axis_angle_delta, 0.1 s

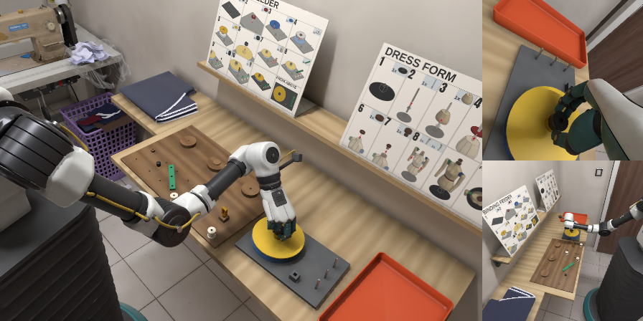R 428 -499 75, 0 0 -100, -51 -86 0, 25, tips 13 27 124, 24 67 125, 5 66 125, -10 43 56, -22 42 51. Base. Camera -245 -697 919, 67 34 -66, 51 -86 8

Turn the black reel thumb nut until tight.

position: 0.1 0.0 0.0; rotation: 0.01 0.01 1.00 6.5; gripper: 2.9; thumb: 0.1 -0.4 0.0; index: -0.1 0.3 0.0; middle: 0.0 0.2 0.0; ring: -0.1 -0.1 0.0; little: 0.1 -0.1 0.1
base: 0.0 0.0 0.0
